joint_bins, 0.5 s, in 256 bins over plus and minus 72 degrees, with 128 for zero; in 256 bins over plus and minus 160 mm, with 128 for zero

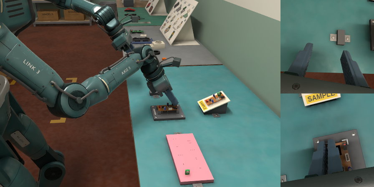R joints 35 -2 -40 72 -4 -77 -132, 589 -38 43, 55 -7 -83, -13 -99 0, 5. L joints 63 53 -82 116 -140 62 56, 502 170 133, 57 -17 -81, -28 -96 1, 50. Torso joints 451. Base. Camera 279 -791 494, 21 86 -46, 97 -23 1

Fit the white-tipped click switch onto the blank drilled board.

128 128 128 127 128 129 128 46 128 128 128 128 128 128 128 116 128 128 128 128
